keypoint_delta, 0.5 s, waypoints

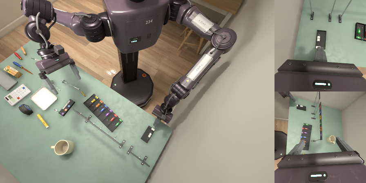R -283 515 246, 25 79 -56, -47 -41 -78, 110. L 146 827 125, -32 82 -48, -83 0 55, 0. Base. Camera 912, 3 92 38, 100 -4 0

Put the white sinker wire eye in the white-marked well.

R500500500 L469521480510517526518517521 B500500500
